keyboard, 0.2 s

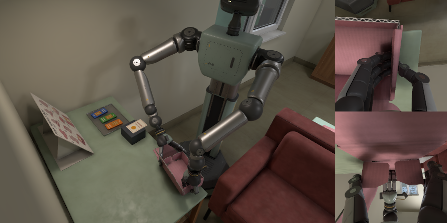R 94 1002 745, 46 57 -69, 83 1 56, 126, tips 0 -79 144, 23 85 141, 0 84 142, -23 83 143. L 188 1019 573, 2 100 0, 49 0 -87, 3, tips 0 15 143, 23 -6 145, 0 -6 145, -23 -5 145. Base. Camera 1824, 4 65 75, 100 -7 0

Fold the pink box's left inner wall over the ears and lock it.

R> thumb 0 1 0 L> d1 r1 x3 thumb 0 9 6 index 0 -3 2 middle 0 -4 3 ring 0 -3 1
